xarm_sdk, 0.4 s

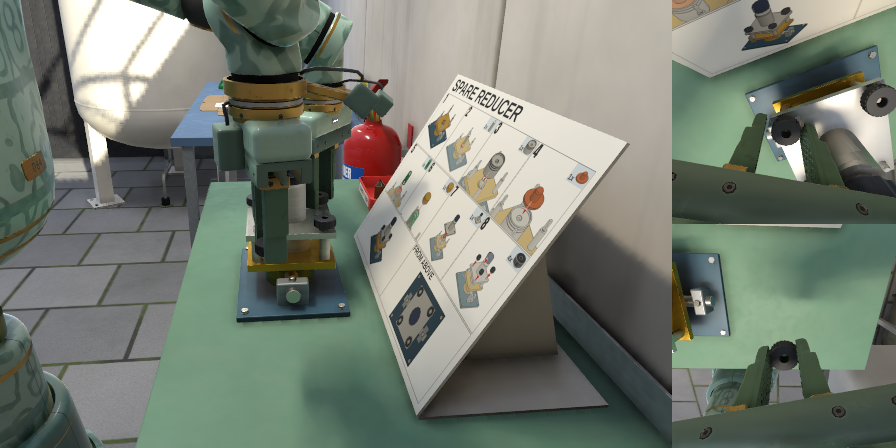R 422 -191 1013, 0 0 -100, 24 -97 0, 25. L 491 55 972, 0 0 -100, -55 -83 0, 36. Base. Camera 420 -661 1225, 12 92 -38, 99 -13 2
right.set_servo_cartesian([421.6, -191.3, 1012.6, 179.9, 0.0, 13.7])
right.set_gripper_position(194)
left.set_servo_cartesian([491.4, 55.5, 971.5, -180.0, -0.3, -33.7])
left.set_gripper_position(274)
base.move(0.0, 0.0, 0.0)

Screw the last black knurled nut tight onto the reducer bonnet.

right.set_servo_cartesian([421.6, -191.4, 1012.6, 179.9, 0.0, 13.7])
right.set_gripper_position(0)
left.set_servo_cartesian([491.1, 55.1, 971.5, -180.0, -0.2, 22.0])
base.move(0.0, -0.1, 0.0)
